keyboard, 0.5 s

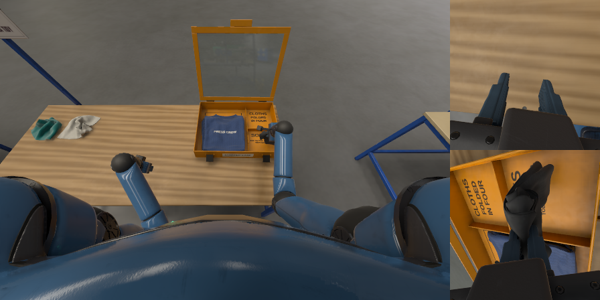R 261 726 528, 0 87 50, 0 50 -87, 12. L -403 706 304, -15 93 32, 97 21 -15, 42. Base. Head 0 60. Camera 898, 0 87 50, 100 0 0

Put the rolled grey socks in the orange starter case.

R> f38 w8 k3 x5
